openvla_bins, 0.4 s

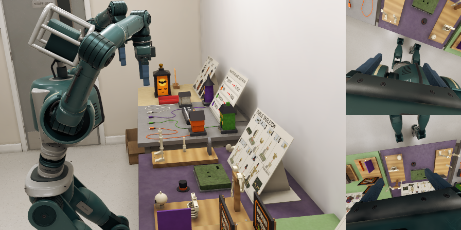R -102 -130 1363, 5 95 30, -19 -28 94, 110. L -210 -227 1579, 5 95 29, 19 28 -94, 110. Base. Camera 775, -5 -95 -30

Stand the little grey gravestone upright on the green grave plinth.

128 128 128 128 128 128 255 128 128 128 128 128 128 255 188 155 111
